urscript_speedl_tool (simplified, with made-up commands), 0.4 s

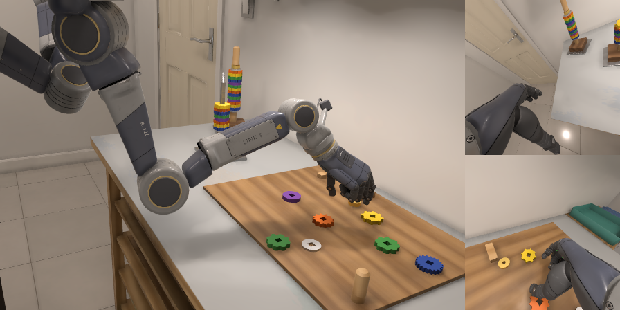R 282 421 851, 16 93 33, 89 1 -45, 39, tips 15 10 125, 15 84 125, 6 44 74, -10 40 66, -22 39 59. L -411 261 1269, 0 100 0, -41 0 -91, 96, tips 15 12 123, 21 -106 124, 4 -106 125, -13 -107 122, -28 -104 102. Base. Camera 501, 2 37 93, 100 -5 0

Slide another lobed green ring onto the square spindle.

right: speedl(in_tool([-0.103, 0.173, 0.009, -0.22, 0.01, 0.54]), a=5)
right: rq_move(151)
right: set_thumb([0.000, 0.000, 0.000])
right: set_index([0.000, 0.000, 0.000])
right: set_middle([0.000, 0.000, 0.000])
right: set_ring([0.000, 0.000, 0.000])
right: set_little([0.000, 0.000, 0.000])
left: speedl(in_tool([0.000, 0.000, 0.000, 0.00, 0.00, 0.00]), a=5)
left: rq_move(0)
left: set_thumb([0.000, 0.000, 0.000])
left: set_index([0.000, 0.000, 0.000])
left: set_middle([0.000, 0.000, 0.000])
left: set_ring([0.000, 0.000, 0.000])
left: set_little([0.000, 0.000, 0.000])
set_base([0.000, 0.000, 0.000])
